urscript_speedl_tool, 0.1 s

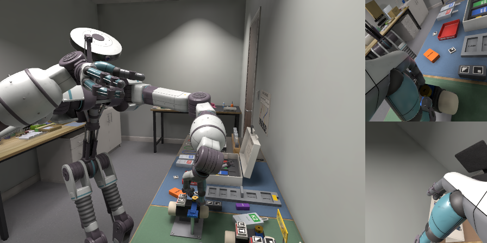R -137 32 604, 97 18 -15, -18 13 -98, 119, tips 21 -14 152, 30 130 154, 6 130 155. L 49 525 847, 0 100 0, 52 0 -85, 19, tips 24 -30 133, 25 -86 135, 9 -55 92. Base. Camera 626, 0 22 97, 100 0 0

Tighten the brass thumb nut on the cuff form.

speedl(in_tool([0.000, 0.000, 0.000, 0.00, 0.00, 0.00]), a=5) # right
rq_move(0) # right
set_thumb([0.000, 0.000, 0.000]) # right
set_index([0.000, 0.000, 0.000]) # right
set_middle([0.000, 0.000, 0.000]) # right
speedl(in_tool([0.001, 0.009, 0.002, 0.00, 0.03, -1.46]), a=5) # left
rq_move(213) # left
set_thumb([0.000, 0.000, 0.000]) # left
set_index([0.000, 0.000, 0.000]) # left
set_middle([0.000, 0.000, 0.000]) # left
set_base([0.000, 0.000, 0.00])
